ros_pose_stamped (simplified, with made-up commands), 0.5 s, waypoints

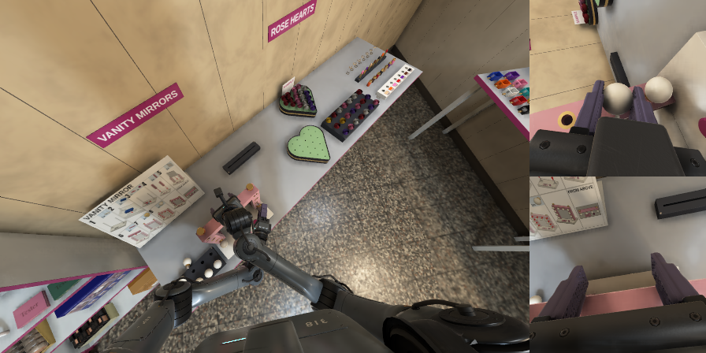R 411 132 279, 51 35 -78, 57 -83 0, 80. L 393 -31 128, 91 -25 -33, -22 36 -91, 35. Base. Head -10 68. Camera 216 -10 988, 37 -6 -93, -17 -98 0
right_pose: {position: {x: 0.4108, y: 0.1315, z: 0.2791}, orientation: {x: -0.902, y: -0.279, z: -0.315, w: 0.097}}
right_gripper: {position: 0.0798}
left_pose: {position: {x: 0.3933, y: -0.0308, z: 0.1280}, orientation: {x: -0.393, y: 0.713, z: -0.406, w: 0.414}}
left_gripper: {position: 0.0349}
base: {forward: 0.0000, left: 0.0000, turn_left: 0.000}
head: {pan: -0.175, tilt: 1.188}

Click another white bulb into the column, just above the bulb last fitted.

right_pose: {position: {x: 0.4073, y: 0.1284, z: 0.2744}, orientation: {x: -0.903, y: -0.280, z: -0.310, w: 0.095}}
left_pose: {position: {x: 0.3992, y: -0.0279, z: 0.1283}, orientation: {x: -0.393, y: 0.713, z: -0.407, w: 0.414}}
left_gripper: {position: 0.0000}
base: {forward: 0.0001, left: 0.0000, turn_left: 0.000}
head: {pan: -0.173, tilt: 1.187}
